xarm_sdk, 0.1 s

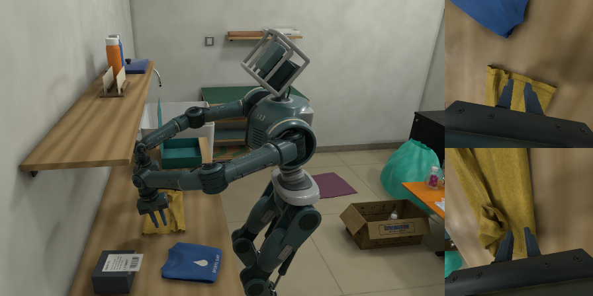R 561 -88 58, -25 0 -97, 97 0 -25, 22. L 525 166 49, -23 0 -97, 97 -1 -23, 22. Base. Camera 438 1266 866, -13 -90 -42, -99 14 0
right.set_servo_cartesian([561.4, -87.8, 58.2, -165.6, -0.2, 89.9])
right.set_gripper_position(173)
left.set_servo_cartesian([525.3, 165.8, 49.2, -166.5, 0.0, 89.4])
left.set_gripper_position(172)
base.move(0.0, 0.0, 0.0)

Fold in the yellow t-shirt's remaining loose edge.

right.set_servo_cartesian([560.9, -95.2, 72.8, -169.9, -0.3, 89.9])
left.set_servo_cartesian([526.8, 169.6, 62.7, -169.8, 0.0, 89.4])
base.move(-0.2, 0.0, 0.0)
